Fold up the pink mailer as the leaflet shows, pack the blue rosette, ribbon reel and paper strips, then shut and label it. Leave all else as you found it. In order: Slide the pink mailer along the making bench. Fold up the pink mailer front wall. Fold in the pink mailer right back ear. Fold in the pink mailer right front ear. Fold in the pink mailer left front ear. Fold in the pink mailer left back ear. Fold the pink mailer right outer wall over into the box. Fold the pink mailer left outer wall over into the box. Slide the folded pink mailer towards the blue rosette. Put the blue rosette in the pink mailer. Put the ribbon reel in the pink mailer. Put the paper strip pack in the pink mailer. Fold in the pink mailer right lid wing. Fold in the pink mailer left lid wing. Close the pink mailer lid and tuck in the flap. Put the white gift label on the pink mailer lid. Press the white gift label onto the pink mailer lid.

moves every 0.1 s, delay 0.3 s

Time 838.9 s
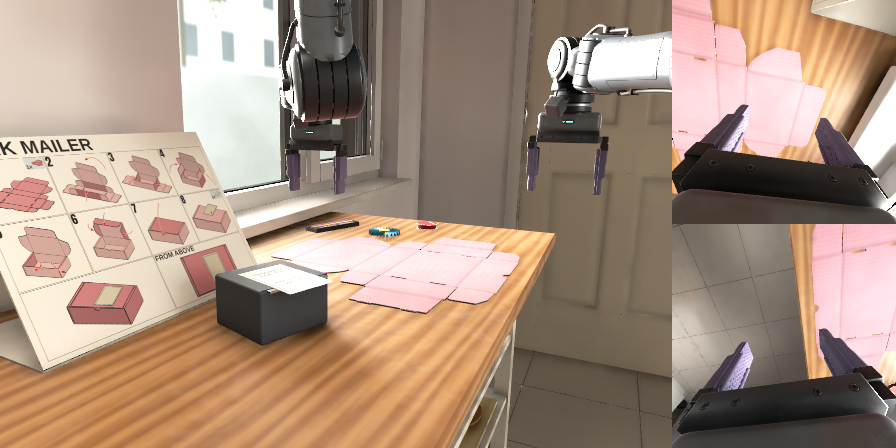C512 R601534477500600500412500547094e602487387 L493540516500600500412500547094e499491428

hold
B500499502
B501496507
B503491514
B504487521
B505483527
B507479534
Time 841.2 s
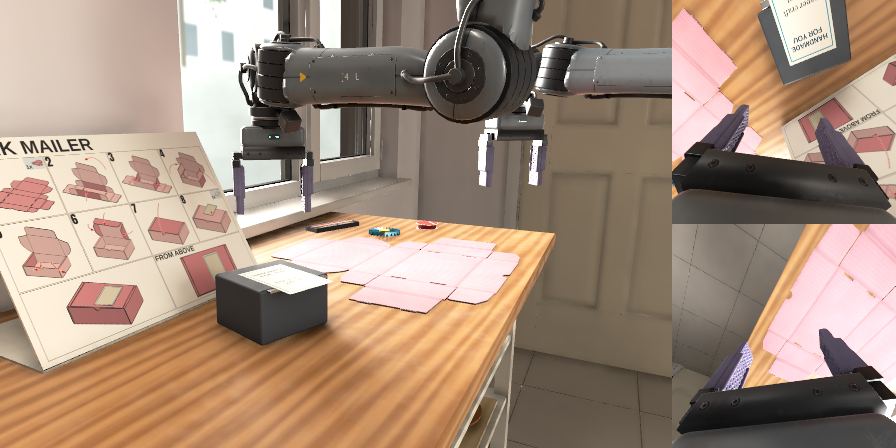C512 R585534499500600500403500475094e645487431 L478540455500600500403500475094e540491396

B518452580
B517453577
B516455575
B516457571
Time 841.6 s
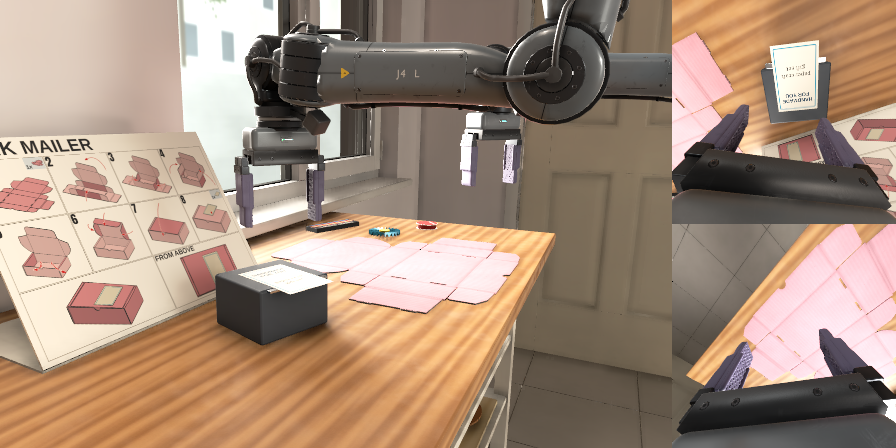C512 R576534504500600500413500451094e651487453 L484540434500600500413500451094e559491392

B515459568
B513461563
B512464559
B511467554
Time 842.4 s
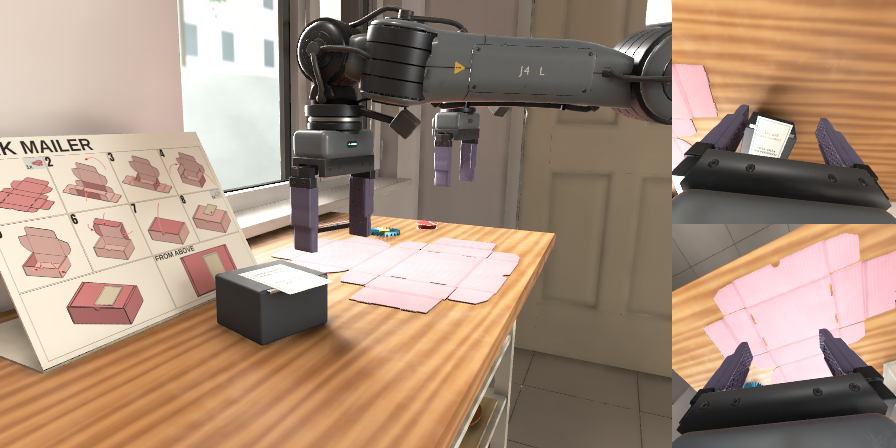C512 R560534506500600500439500421094e649487490 L503540405500600500439500421094e590491397

B505486523
B503490516
B501494509
hold
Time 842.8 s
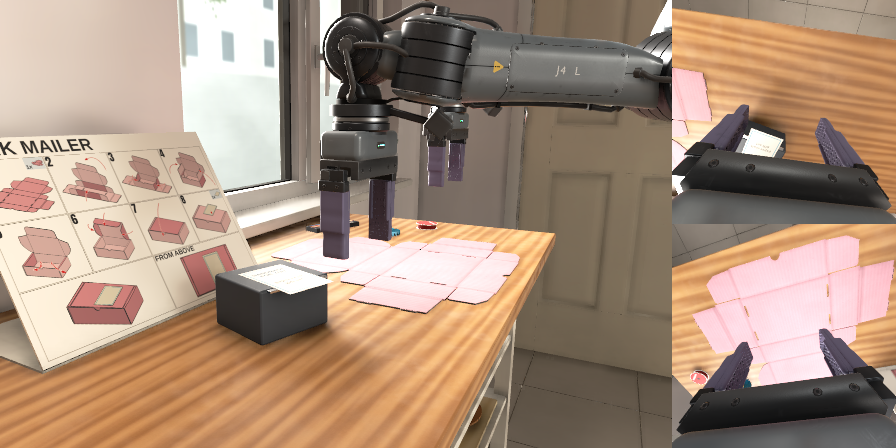C512 R556534505500600500448500415094e646487499 L510540399500600500448500415094e598491400

hold
hold
hold
R484497500502497507464 L490499510501503506460
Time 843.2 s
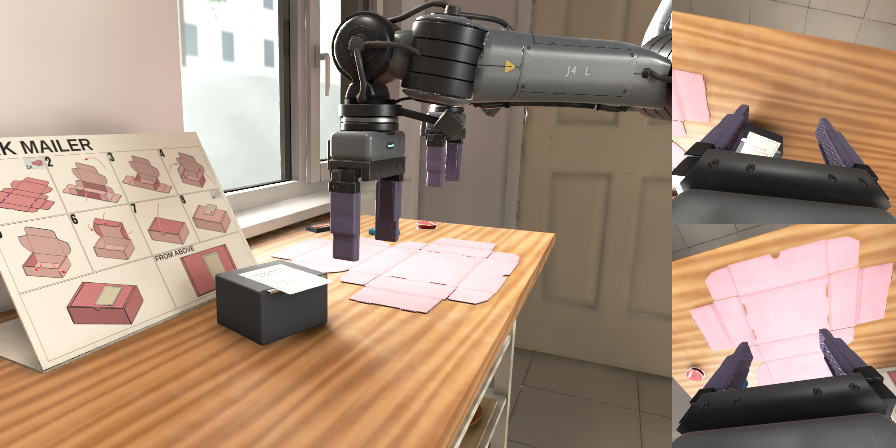C512 R555534505500600500450500414094e645487502 L512540398500600500450500414094e600491401

R468493498505494514500 L480497520502507512460
R463490498506493516500 L477495525502509514460
R465490496505492516500 L478494526503509514500
R466489494504492516500 L481494528504509514500
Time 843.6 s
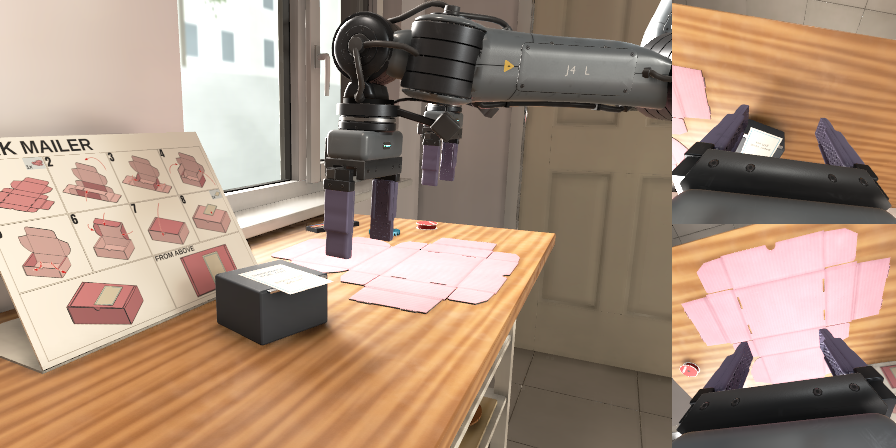C512 R550533504493600502452498412094e645486503 L509539401494600501447498415094e600491401

R467487493504491516500 L484494530504510514467
R469486492504491516500 L487493532504510513500
R470487490504491516500 L489492533505510513500
R471486488503490516500 L491492535506510512500
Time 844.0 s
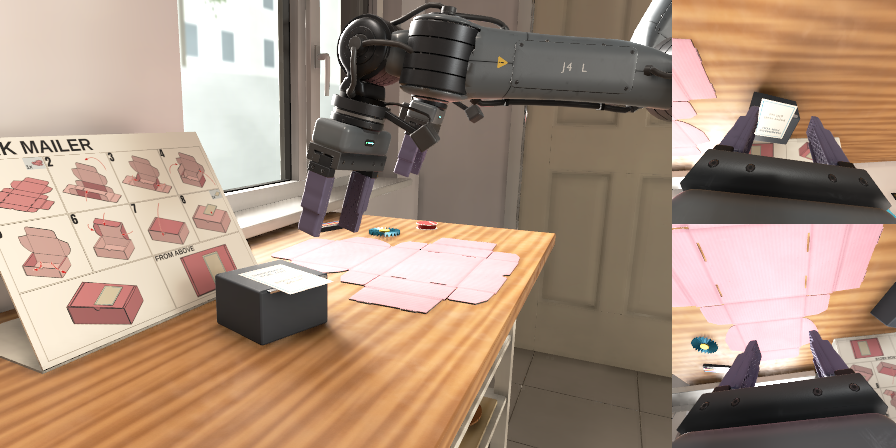C512 R535528502469595508464496407061e642485508 L500537413474596508437489423061e601491397

R474486488503489515500 L494492536506510512500
R477487486504489514500 L498493537505510511500
R480489484505488513500 L503495536504510511500
R484492484506487511500 L508497536502510511500
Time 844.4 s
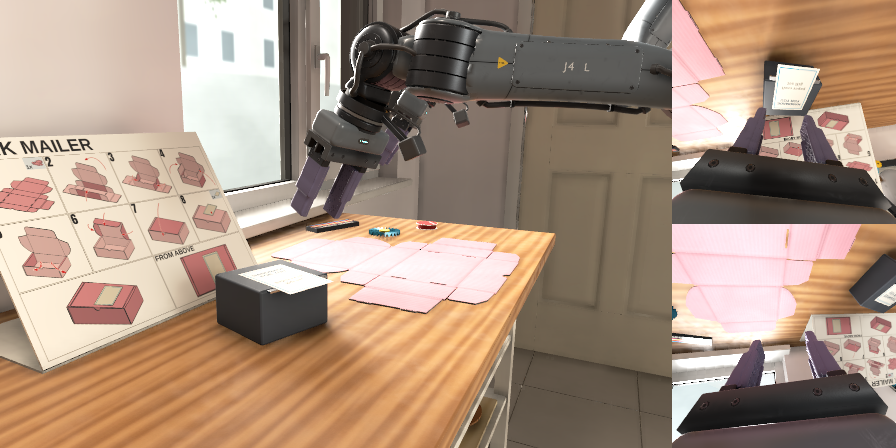C512 R522522498446584506480494402058e639483513 L495533428458589520429481432050e603491394

R488495483506486510500 L514501535499509511500
R491498483505485510500 L521504533498509511500
R494501484505485509500 L528506531498509510500
R498504485506484508500 L533507529498509509500
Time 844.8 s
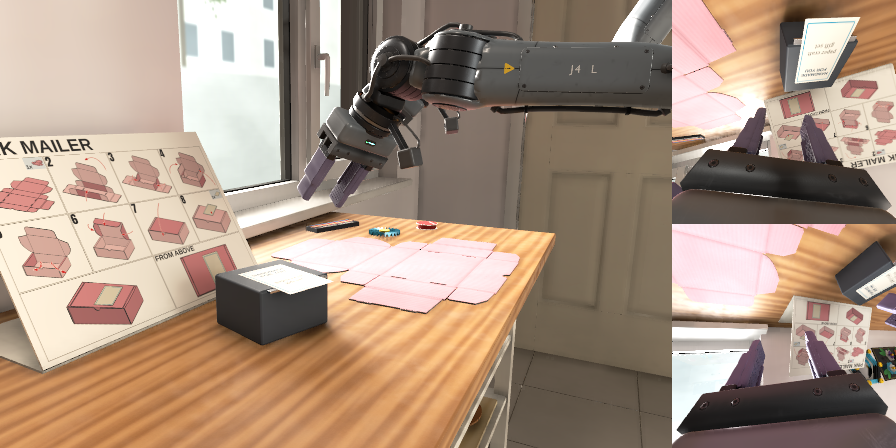C512 R513517491431572501499501400058e637481518 L497531444448580530423471443050e605491388

R501507487505484507500 L537508525498508509500
R505511490505484506500 L541509520498507509500e517498486
R509515491505483505500 L544510516498507508500
R514519496504482503500 L545509512498506507500
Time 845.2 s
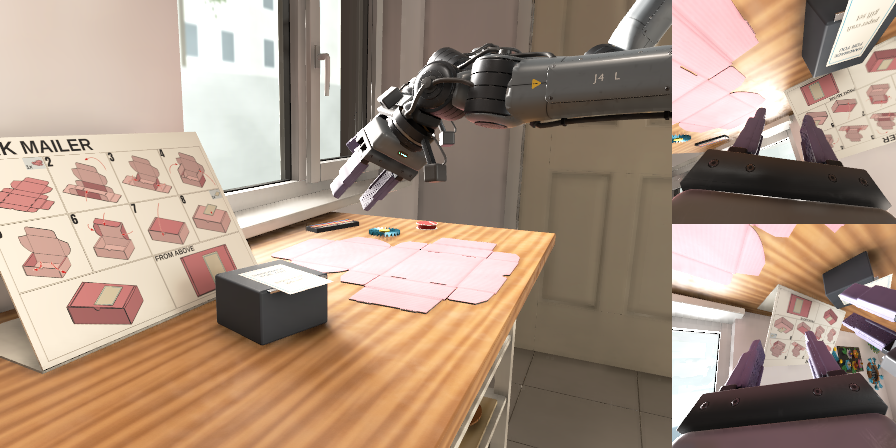C512 R511518484423563489522511403058e638481522 L510534458441573535421458455050e608490378

R517522501504482501500e506495519 L545508508498506506500
R522526507504482500500e506494522 L547506503497505505500
R527528513504482498500 L547504499497505505500
R532529521503483496500 L548502495497504505500
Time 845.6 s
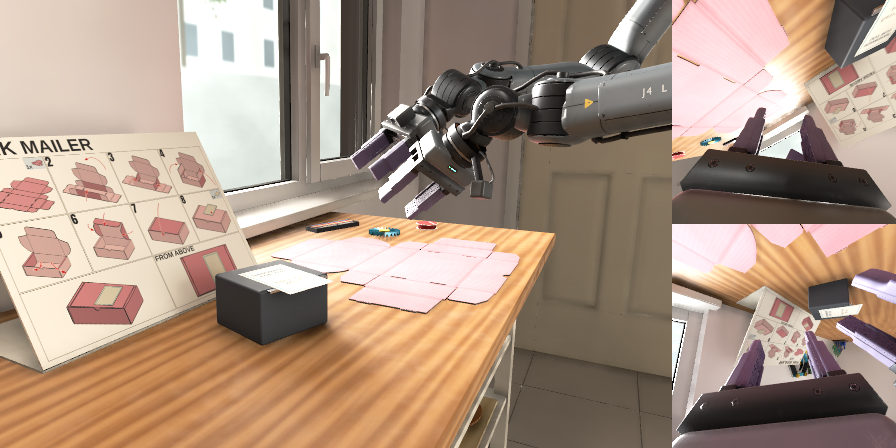C512 R516526481424560474545519413058e640480527 L530538464436567539423447464050e616489372

R535528526503484494500 L547500491497504504500
R537525532502486493500 L546500489496504504500
R536520535502488492500 L544501486496503504500
R537518537501489491500 L545501483496503503500
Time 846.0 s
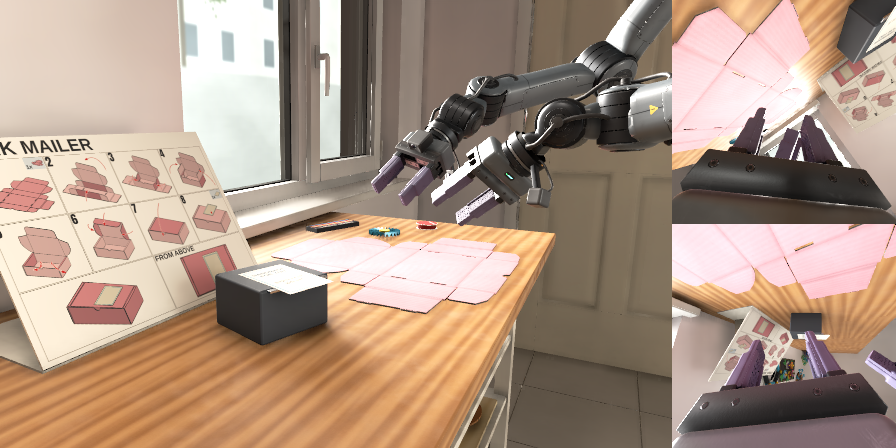C512 R528538488436564458567521429058e644478537 L551539463434564541425440472050e627486366

R536517537501491491500 L544500480495503503500
R536516538501493491500 L542500477495502503500
R536515539500494491500 L541501476495502502500
R536515539500495491500 L540503474494502502500
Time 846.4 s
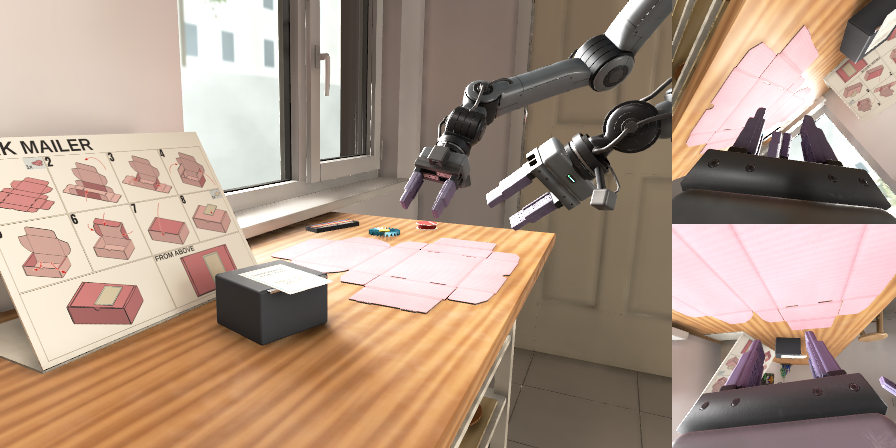C512 R545547504452572450581514443058e648473548 L571539456433563540427435480050e638480359

R533514536500495491500 L536505475494502502500
R520508522 L522504484
hold
hold
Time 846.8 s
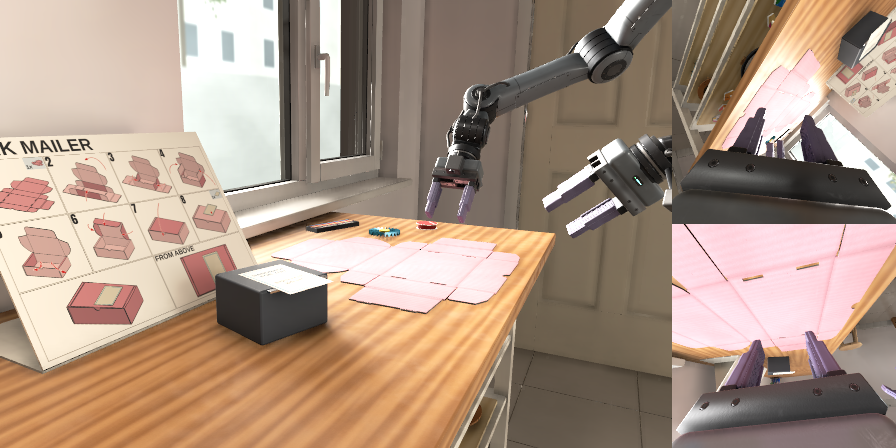C512 R561554521467578447587503450058e651468555 L589540445433564537428431489050e647472351

hold
R500501501 L500501500
R500505500e499503501 L500505500e500505500
R500512500e499511501 L500512500e500513500
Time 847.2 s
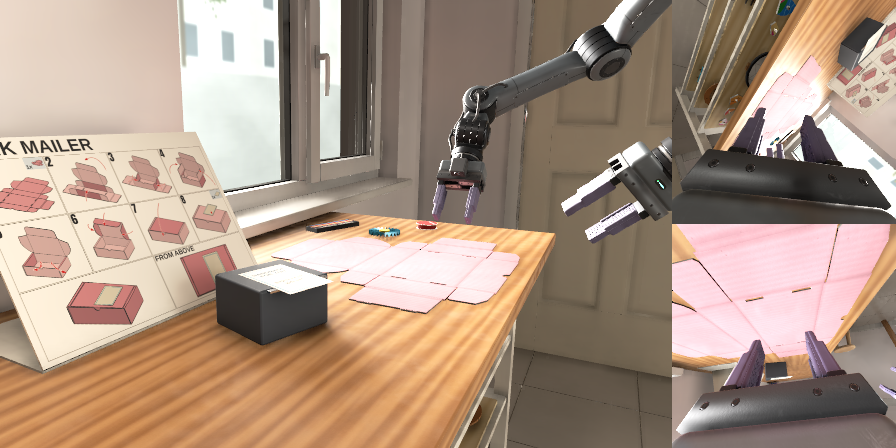C512 R564555524470579446588500452058e651467557 L592541442432564536429430490050e649469349

R500516500e500517501 L500517500e500518500
R500515500e500516501 L500515500e501516500
R500508500e500509500 L500508500e501509500
hold
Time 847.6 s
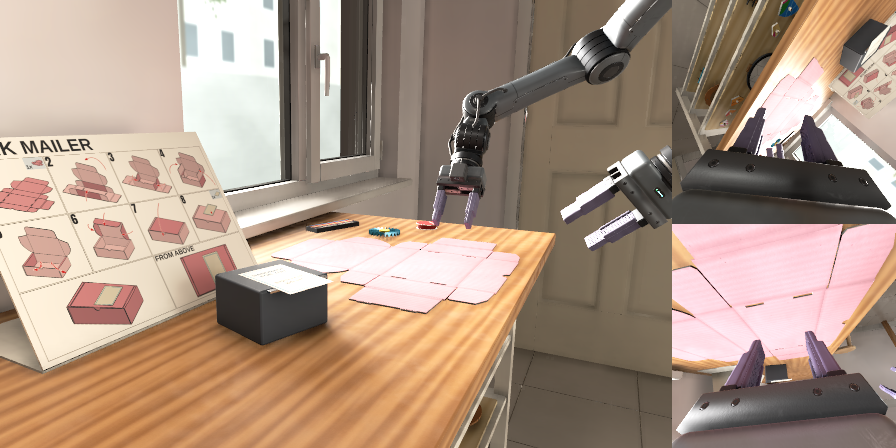C512 R564559524470579446588500452058e650469557 L592545442432564536429431490050e649472349

hold
hold
hold
R500518500500499499500
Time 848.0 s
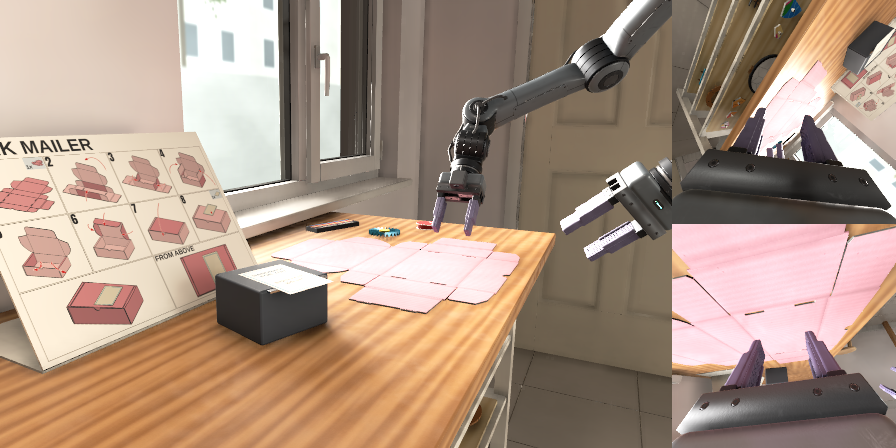C512 R564562524470579446588500452058e651473558 L592548442432564536429431490050e649476349

R500534501
R499531499500499500500
R500520500
R501509502
R502507500
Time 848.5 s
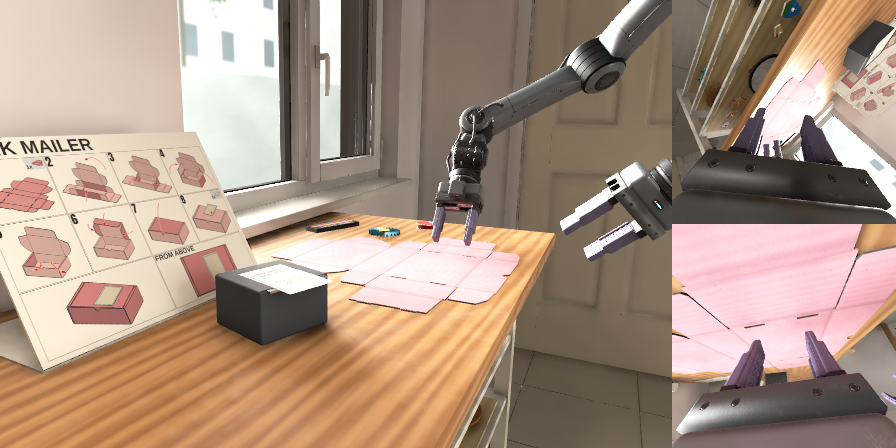C512 R564569525471579446588499453058e646474554 L592548442432564536429431490050e649476349

hold
hold
R502505499500500499492
hold
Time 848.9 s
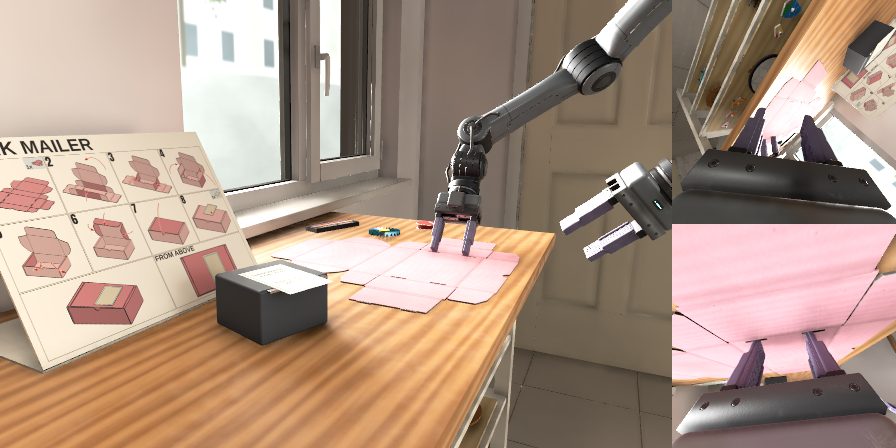C512 R564573525470578445588501453057e644475552 L592548443432564536429431490050e649476349

hold
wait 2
R502505498501500499492
hold
R501505498501500499492
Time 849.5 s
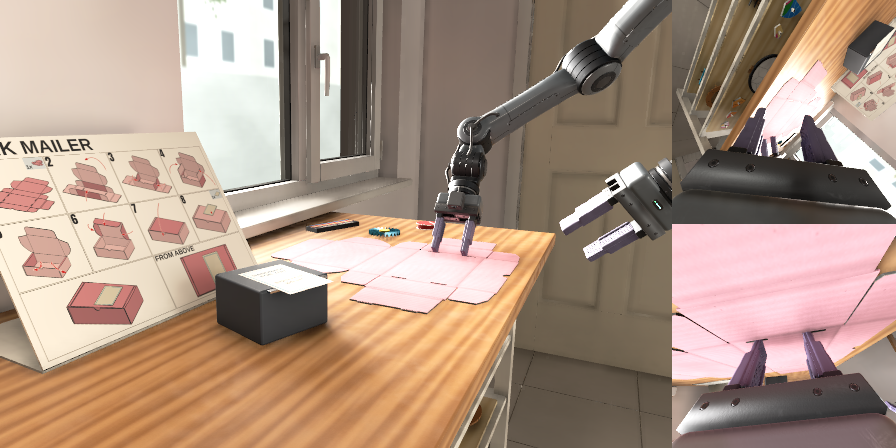C512 R564573525471578445588500453050e643475551 L592548443432564537429431490050e649476349

hold
hold
R504504492 L500504501500503503500
R508501482 L500511504501508507500
